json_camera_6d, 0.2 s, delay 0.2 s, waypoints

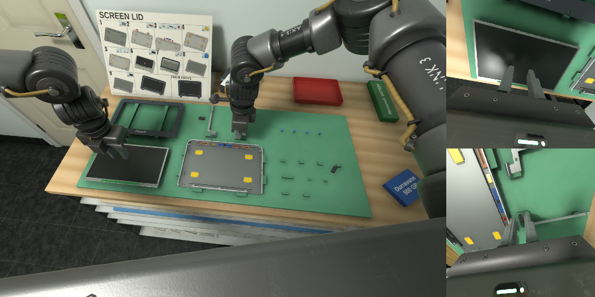R 53 -54 719, 0 54 84, 11 -84 53, 17. L -314 17 631, 0 53 85, 99 9 -6, 28. Base. Head -7 58. Camera 627, 0 -53 -85
{"right": {"position": [0.053, -0.054, 0.719], "rotation": [-0.994, -0.092, 0.054, 0.107, -0.840, 0.533], "gripper": 0.017}, "left": {"position": [-0.314, 0.017, 0.631], "rotation": [0.109, -0.842, 0.529, 0.994, 0.091, -0.061], "gripper": 0.028}, "base": [0.000, 0.000, 0.000], "head": [-0.126, 1.007]}

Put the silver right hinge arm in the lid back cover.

{"right": {"position": [0.053, -0.048, 0.729], "rotation": [-0.994, -0.093, 0.054, 0.108, -0.839, 0.533], "gripper": 0.017}, "left": {"position": [-0.314, 0.017, 0.631], "rotation": [0.110, -0.842, 0.529, 0.994, 0.091, -0.061], "gripper": 0.028}, "base": [0.000, 0.000, 0.000], "head": [-0.123, 1.007]}
